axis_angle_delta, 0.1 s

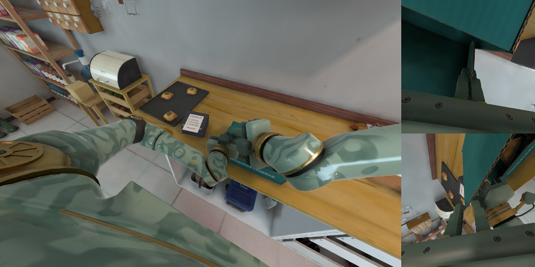R 393 60 230, 55 56 -62, -43 -44 -79, 20. L 483 99 130, 98 6 -21, -9 99 -14, 2. Base. Head 28 50. Camera 109 36 551, 57 30 -77, 47 -88 0

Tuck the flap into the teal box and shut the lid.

right position: 0.8 0.0 -1.0; rotation: 0.00 0.01 -1.00 2.0
left position: 0.0 0.0 0.0; rotation: -0.26 -0.96 0.07 0.5; gripper: 0.0
base: 0.0 0.0 0.0
